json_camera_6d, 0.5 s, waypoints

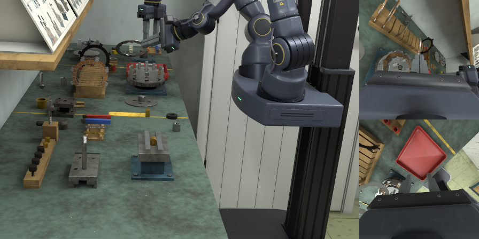R -109 -316 1958, -6 94 33, 65 -21 73, 40. L -118 -263 1772, -87 25 43, -6 -91 40, 1. Base. Camera 507, 7 -94 -33
{"right": {"position": [-0.109, -0.316, 1.958], "rotation": [-0.756, -0.259, 0.601, 0.652, -0.208, 0.730], "gripper": 0.040}, "left": {"position": [-0.118, -0.263, 1.772], "rotation": [-0.492, -0.324, -0.808, -0.063, -0.912, 0.405], "gripper": 0.001}, "base": [0.000, 0.000, 0.000]}

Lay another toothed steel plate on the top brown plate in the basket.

{"right": {"position": [-0.110, -0.313, 1.949], "rotation": [-0.756, -0.259, 0.601, 0.652, -0.208, 0.730], "gripper": 0.040}, "left": {"position": [-0.076, -0.236, 1.777], "rotation": [-0.367, 0.102, -0.925, 0.012, -0.993, -0.115], "gripper": 0.000}, "base": [0.000, 0.000, 0.000]}
